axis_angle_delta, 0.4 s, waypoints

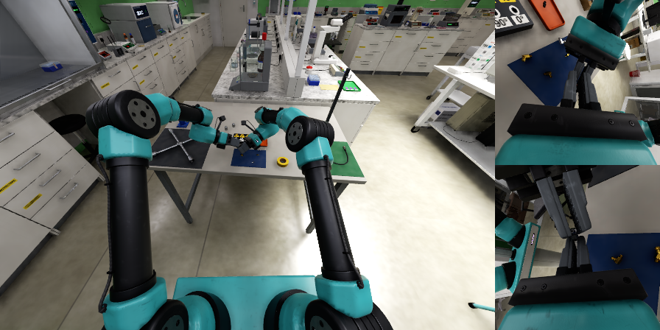R 687 21 923, -45 79 -41, 84 23 -49, 4. L 702 46 956, 17 -86 -49, -68 -46 57, 9. Camera 49 -1 1500, 68 -1 -74, -2 -100 0

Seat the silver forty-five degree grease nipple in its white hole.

right position: 0.0 -0.4 0.0; rotation: -0.97 -0.12 0.23 0.4; gripper: 1.6
left position: 0.2 0.2 0.2; gripper: 0.0
